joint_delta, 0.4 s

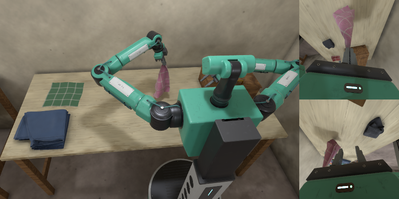R joints 101 58 -105 126 -73 49 -60, 464 -130 228, 2 58 -81, -86 -40 -31, 40. L joints 94 46 -76 107 -75 84 -48, 559 142 341, 5 -38 -92, 93 -32 18, 2. Torso joints 629. Base. Camera -503 401 1169, 67 -11 -74, -12 -99 3

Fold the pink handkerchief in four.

R485458481471543421604500 L533522515507557533609499 T495 B500500500
